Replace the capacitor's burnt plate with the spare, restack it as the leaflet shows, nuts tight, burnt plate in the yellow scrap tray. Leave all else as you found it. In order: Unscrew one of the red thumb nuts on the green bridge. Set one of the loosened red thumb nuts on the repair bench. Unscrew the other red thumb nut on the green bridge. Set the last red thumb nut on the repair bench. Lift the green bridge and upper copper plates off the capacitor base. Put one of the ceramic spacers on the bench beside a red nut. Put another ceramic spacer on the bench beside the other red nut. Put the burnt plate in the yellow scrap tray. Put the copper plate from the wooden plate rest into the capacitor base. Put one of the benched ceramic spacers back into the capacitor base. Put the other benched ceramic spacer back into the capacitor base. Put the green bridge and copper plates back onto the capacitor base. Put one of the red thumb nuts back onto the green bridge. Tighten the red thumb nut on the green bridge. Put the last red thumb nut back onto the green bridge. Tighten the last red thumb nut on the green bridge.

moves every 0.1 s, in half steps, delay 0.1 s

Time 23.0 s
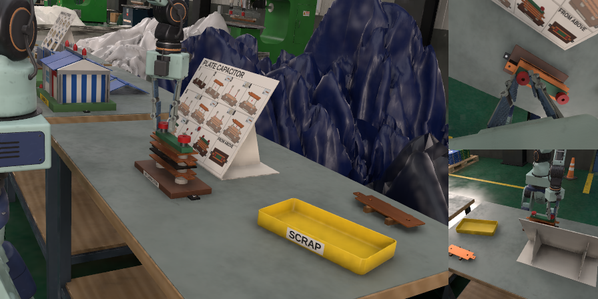C518 R465585564500600500599500489028e417455521

R502500500500392498500
R502500500500388498500
R500500500500384498500
R500500500500384498500
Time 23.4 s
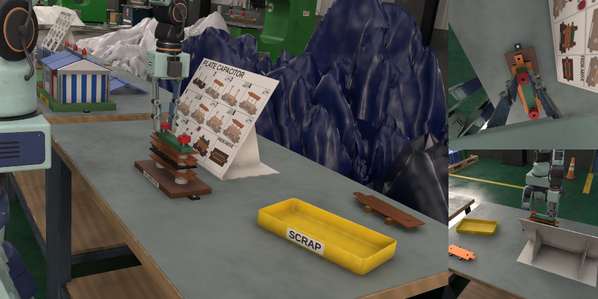C518 R465585564500600500574500567028e424454517

R500500500500386498500
R500500500500386498500
R500500500500386498500
R500500500500386498500
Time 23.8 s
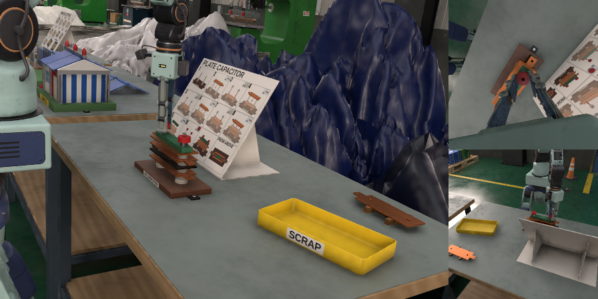C518 R465585565500600500498500600028e430453513

R500500498500388500500
R500500498500386500500
R500500498500384498500
R500500498500388498500
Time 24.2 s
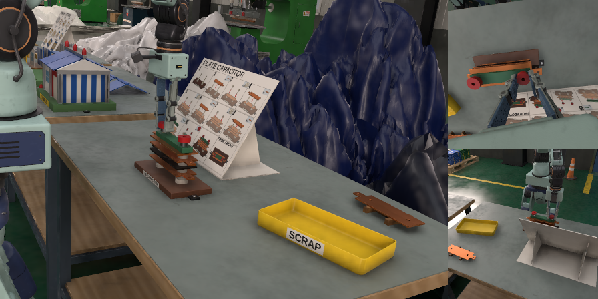C518 R465585565500600500423500564028e436454509

R500500498500388498500
R500500498500384498500
R501500498500388498500
R501500498500386498500
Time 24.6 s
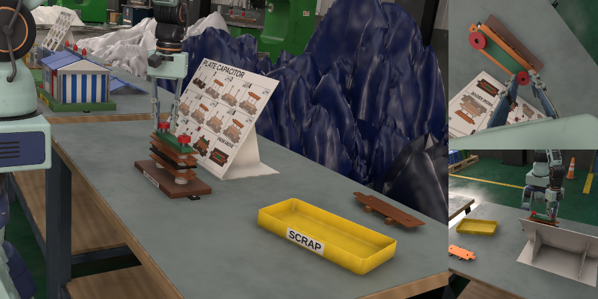C518 R465585565499600500401499484028e443455505

R501500498500388498500
R501500498500386498500
R501500498500386498500
R501500498500388498500e535516475
